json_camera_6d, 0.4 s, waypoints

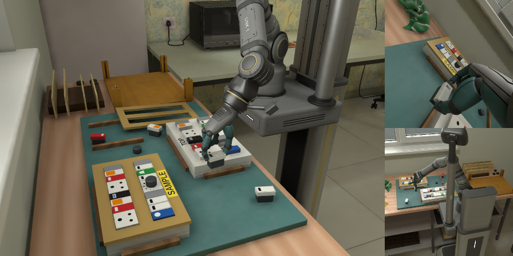R 56 62 770, 0 89 46, -89 21 -41, 24, tips 13 14 104, 12 64 105, 5 36 54. Base. Camera 1321, 0 -89 -46
{"arm": {"position": [0.056, 0.062, 0.770], "rotation": [0.456, 0.408, -0.791, -0.890, 0.206, -0.407], "gripper": 0.024, "thumb": [0.013, 0.014, 0.104], "index": [0.012, 0.064, 0.105], "middle": [0.005, 0.036, 0.054]}, "base": [0.000, 0.000, 0.000]}

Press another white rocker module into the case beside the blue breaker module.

{"arm": {"position": [0.091, 0.015, 0.855], "rotation": [0.372, 0.429, -0.823, -0.928, 0.173, -0.329], "gripper": 0.009, "thumb": [0.014, 0.029, 0.101], "index": [0.014, 0.048, 0.102], "middle": [0.005, 0.037, 0.053]}, "base": [0.000, 0.000, 0.000]}
